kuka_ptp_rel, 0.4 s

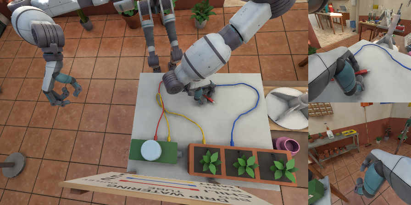R joints 154 87 -100 126 -118 80 -68, 682 -458 244, 47 33 -82, 49 -87 -7, 13, tips 24 35 133, 26 82 135, 9 54 93. L joints 143 18 -126 103 -90 105 37, 718 147 3, 47 33 -82, 58 -81 1, 13, tips 24 -35 133, 26 -82 135, 9 -54 93. Torso joints 280. Base. Camera 986 -83 792, -36 -7 -93, 17 98 -14

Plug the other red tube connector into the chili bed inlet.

R: GRIP(13.3)
L: PTP_REL {A1 -0.32, A2 0.02, A3 -0.18, A4 -0.12, A5 -0.29, A6 -0.22, A7 0.04}
L: GRIP(13.2)
